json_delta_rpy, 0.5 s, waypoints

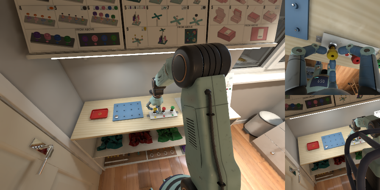R 457 -121 66, 1 0 -100, -51 -86 -1, 32, tips 0 -24 133, 21 12 132, -21 12 132. Base. Head -25 42. Camera 47 175 666, 67 -31 -67, -42 -91 0

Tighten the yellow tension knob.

{"arm": {"position": {"x": 0.2, "y": 0.5, "z": 0.4}, "rotation": {"roll": -0.2, "pitch": 0.2, "yaw": 59.2}, "thumb": {"thumb_x": 0.0, "thumb_y": 0.1, "thumb_z": 0.1}, "index": {"index_x": 0.1, "index_y": 0.1, "index_z": -0.1}, "middle": {"middle_x": -0.1, "middle_y": 0.1, "middle_z": -0.1}}, "base": {"forward": 0.3, "left": 0.5, "turn_left": 0.0}}
